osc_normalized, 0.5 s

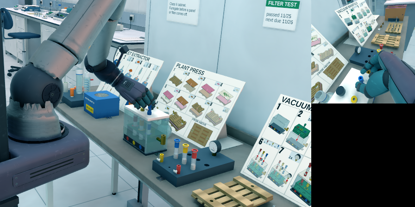R 556 86 967, 69 -6 -72, -10 -99 -1, 12, tips 15 28 124, 15 66 126, 7 43 70, -10 41 62, -22 40 56. Base. Camera -375 -707 1340, 74 61 -29, 65 -76 7

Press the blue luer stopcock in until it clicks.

[0.007, 0.111, 0.023, 0.000, 0.000, 0.000, 0.76, 0.000, 0.000, 0.000, 0.000, 0.000, 0.000, -0.006, 0.001, 0.019, 0.001, 0.003, 0.009, 0.001, 0.001, 0.012, 0.000, 0.000, 0.000]
